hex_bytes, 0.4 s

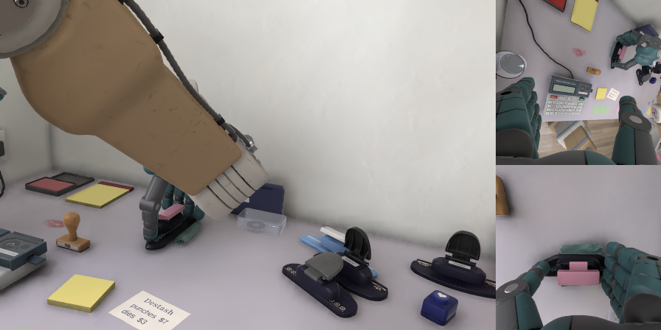R -148 387 843, -5 100 4, 35 -1 94, 109, tips 0 -72 180, 43 63 184, 14 63 184, -14 63 184, -43 63 184. L -529 156 735, 42 90 4, 91 -42 -2, 156, tips 0 97 180, 43 -93 183, 14 -93 183, -14 -93 183, -43 -93 183. Camera 426, 2 29 96, 100 -7 0

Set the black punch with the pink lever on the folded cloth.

800800800800800800511800852802800800800800800800800800800800800800800800800800800800000800800800800800800800800800800800800800800800
